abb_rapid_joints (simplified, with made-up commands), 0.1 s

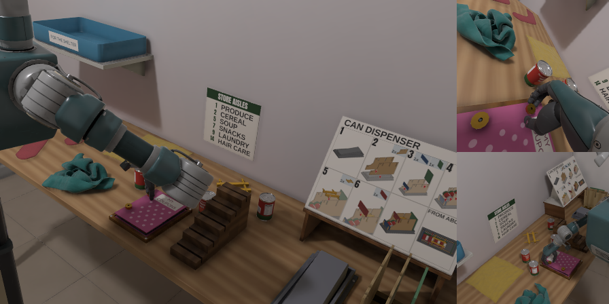R joints 50 38 -92 103 42 -37 15, 422 16 43, 0 -1 -100, 47 88 -1, 27, tips 15 26 124, 23 68 125, 6 68 125, -10 40 66, -21 39 59. Torso joints 827. Base. Camera -227 -974 861, 63 62 -47, 73 -68 10
MoveAbsJ [50.0,38.3,-92.1,103.1,42.2,-36.9,15.0], v10, fine, tool0;
g_MoveTo 26.5;
Set_thumb [14.7,26.1,123.9];
Set_index [23.4,67.6,125.1];
Set_middle [5.9,67.5,124.9];
Set_ring [-9.6,40.0,65.8];
Set_little [-21.5,39.4,59.1];
Set_torso [827.3];
Set_base [0.0,0.0,0.0];

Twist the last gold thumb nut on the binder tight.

MoveAbsJ [60.6,36.2,-103.1,97.5,69.5,-29.1,-14.4], v500, fine, tool0;
g_MoveTo 26.8;
Set_thumb [14.8,26.4,123.9];
Set_index [23.6,67.8,125.3];
Set_middle [5.8,66.9,124.9];
Set_ring [-9.7,40.2,65.8];
Set_little [-21.3,39.3,59.1];
Set_base [-0.1,0.0,0.0];
